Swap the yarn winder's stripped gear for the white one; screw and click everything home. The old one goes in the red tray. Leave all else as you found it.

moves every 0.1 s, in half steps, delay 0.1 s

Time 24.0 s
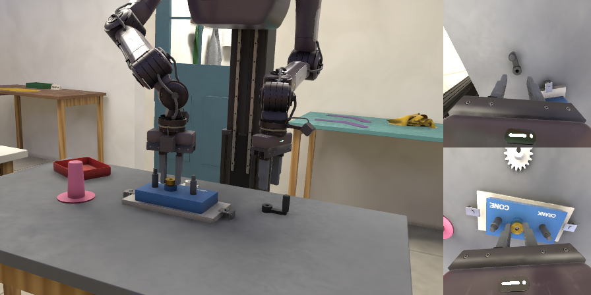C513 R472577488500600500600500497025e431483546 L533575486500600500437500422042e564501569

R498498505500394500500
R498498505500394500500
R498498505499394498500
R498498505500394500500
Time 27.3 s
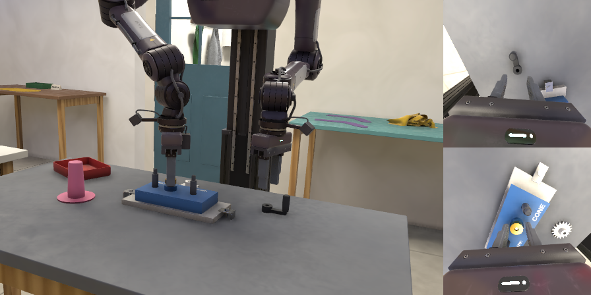C513 R472577489500600499488501599036e428469535 L532575487500600500437500422042e564501569

R498500505500590500500
R499500504500606500500
R499500504500608500500 L499498503
R499500503500606500500
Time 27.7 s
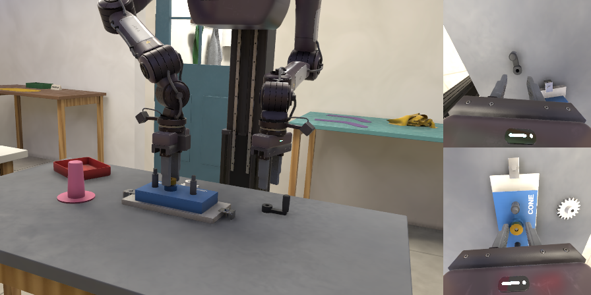C513 R472577489500600500545500590036e428473539 L533575486500600500437500422042e564501569

R501498502500606500500
R501498502500608500500
R501500502500606500500
R501498502500606500500
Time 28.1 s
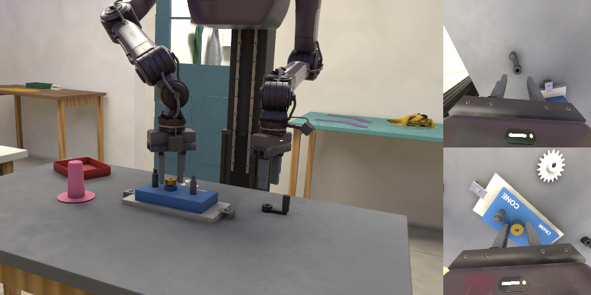C513 R472577489500600500596500528036e429480544 L532575486500600500437500422042e564501569

R501498502500606500500e516530526
R499500503500606500500
R501500502500606500500
R501498502501606502500
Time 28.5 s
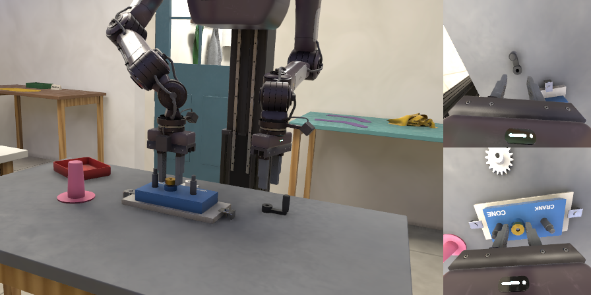C513 R472577489500600500586500449036e432486550 L532575486500600500437500422042e564501569

R501498502501606502500
R499498503498606501500
R499498503498606501500
R501500502500608500500
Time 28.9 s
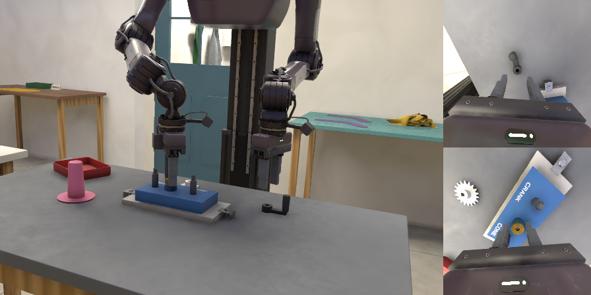C513 R472577489500600500521500402036e436492555 L532575486500600500437500422042e564501569

R503500501500606500500
R501498502500606500500
R499498503500606500500
R501498502500606500500
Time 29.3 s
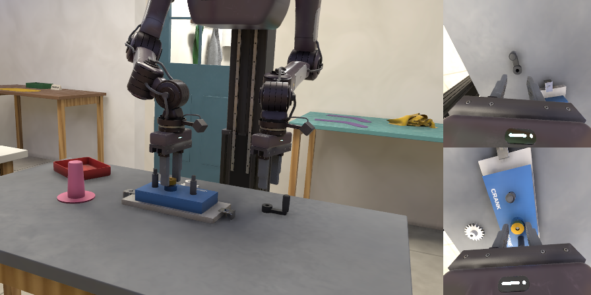C513 R472577489500600500442500419036e442497562 L532575487500600500437500422042e564501569

R499500503500606500500
R501500502498606501500
R500498500499606503500
R498498501500604500500
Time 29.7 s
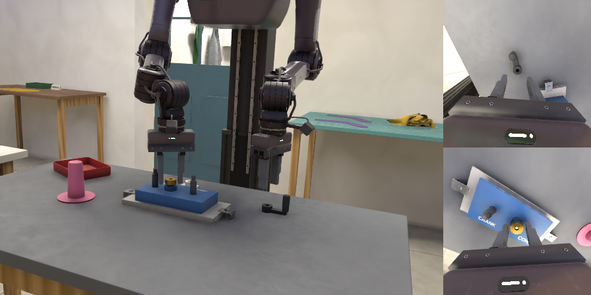C513 R472577489501600500401501488036e449501570 L532575487500600500437500422042e564501569

R499498503500604500500
R501498502500606500500
R500500500498606501500
R500500500498606501500
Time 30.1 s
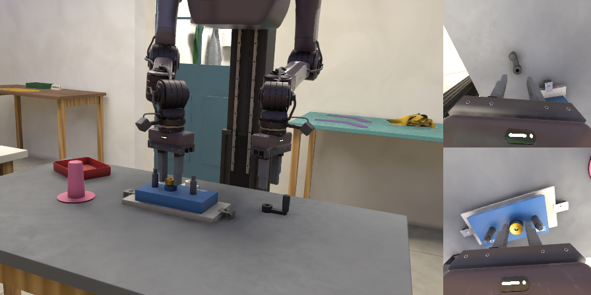C513 R472577489501600501424500565036e455503575 L532575486500600500437500422042e564501569

R499498503500606500500
R499498503500606500500
R501498502501594502500
R499500503501554502500
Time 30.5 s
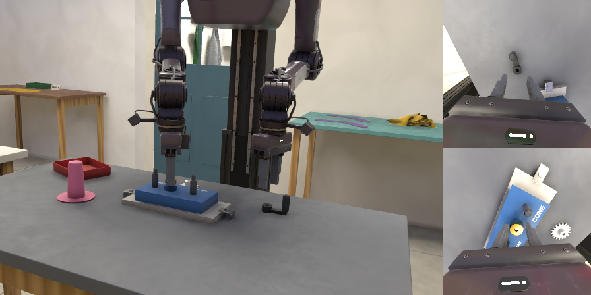C513 R472577489501600500496500600036e460503577 L532575487500600500437500422042e564501569

R498500501498516501500
hold
R499498503
R501498502500500500464
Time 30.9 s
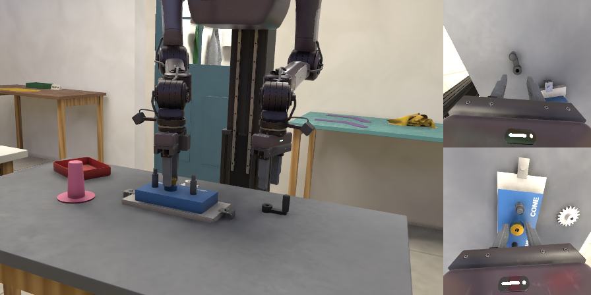C513 R472577489500600500521500598036e462503577 L533575486500600500437500422042e564501569

hold
hold
R499498503
hold
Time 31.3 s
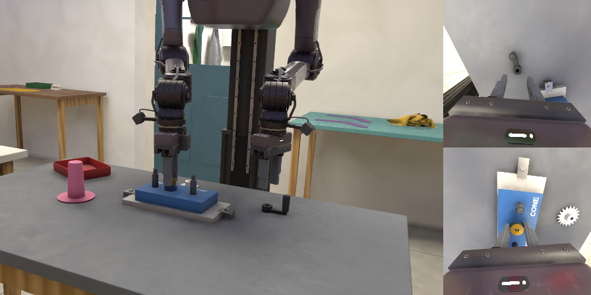C513 R472577489500600500521500598028e462503576 L532575486500600500437500422042e564501569

hold
R499498503500488500500
R499498503500448500500
R499498504500412500500
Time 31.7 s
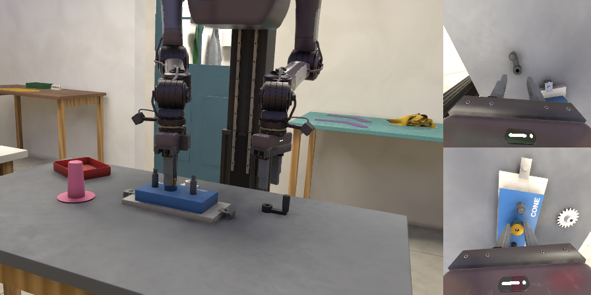C513 R472577489500600500511500599027e461503577 L533575486500600500437500422042e564501569

R499498504500396500500
R499498504500392500500
R499498504500392500500
R499498504500392500500e472496482
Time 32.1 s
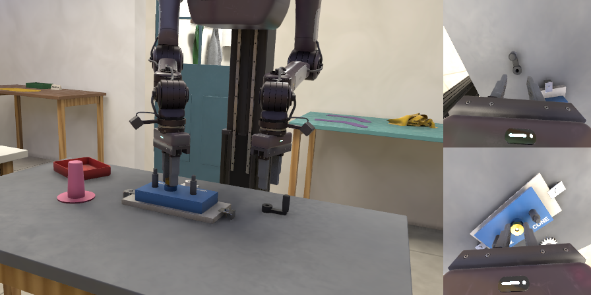C513 R472577488500600500438500578027e457503576 L532575486500600500437500422042e564501569

R499498504500392500500
R498498507500392500500
R498498507500392500500
R498498507500394500500
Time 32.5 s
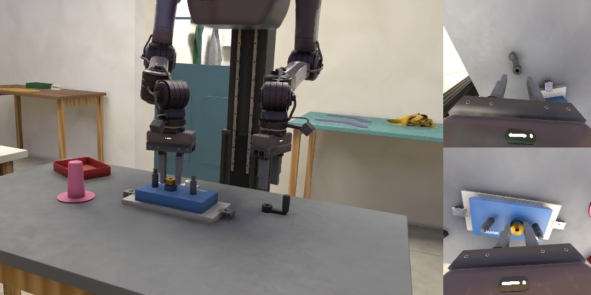C513 R472577488500600500400500507027e452502572 L532575486500600500437500422042e564501569

R498498507500392500500
R498498507500392500500
R498498505500392500500
R496498506500392500500
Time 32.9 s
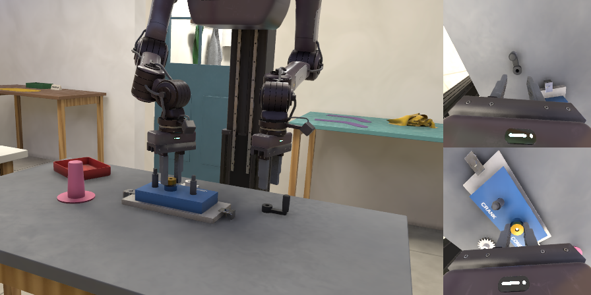C513 R472577488500600500427500432027e446499566 L533575486500600500437500422042e564501569

R496498506500392500500
R496498506500392500500
R496498506500392500500
R496498506500392500500
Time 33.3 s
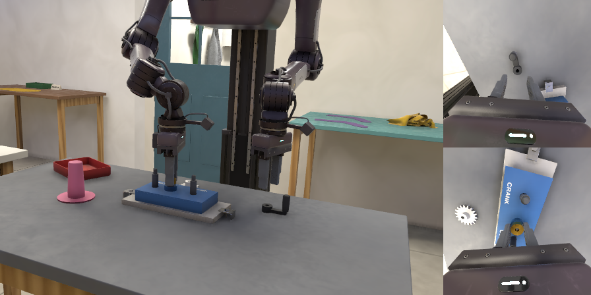C513 R472577488500600500501500400027e439494558 L533575486500600500437500422042e564501569

R496498506500394500500
R496498506500394500500
R495498504500392500500
R495498504500392500500
